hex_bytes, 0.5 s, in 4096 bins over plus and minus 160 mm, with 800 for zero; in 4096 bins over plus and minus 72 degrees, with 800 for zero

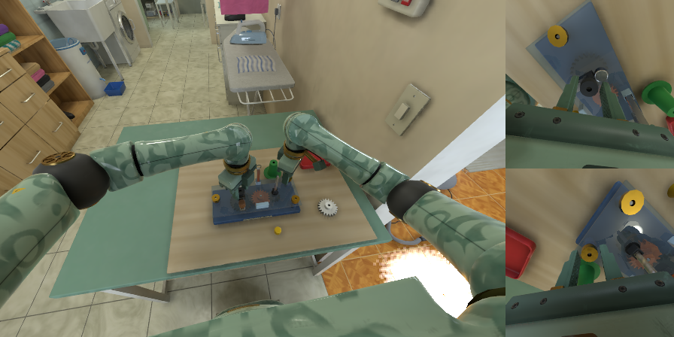R 121 517 383, 0 100 0, -54 0 -84, 33. L -39 501 315, 1 100 -1, 58 0 81, 36. Base. Head -10 51. Camera 600, 0 78 63, 100 0 0

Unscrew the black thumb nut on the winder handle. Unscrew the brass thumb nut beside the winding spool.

80280780680A7FFBD0B268067FF7E9813801BEBAD2800800800800800
